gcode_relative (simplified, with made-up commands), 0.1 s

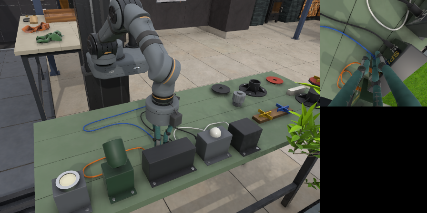R 641 7 856, -1 0 -100, 24 97 0, 18. Base. Camera 1127 -250 1391, -74 38 -55, 44 90 4

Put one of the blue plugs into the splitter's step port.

G91 G1 X2.7 Y0.1 Z0.2 A0.0 B0.0 C0.0 S0.0
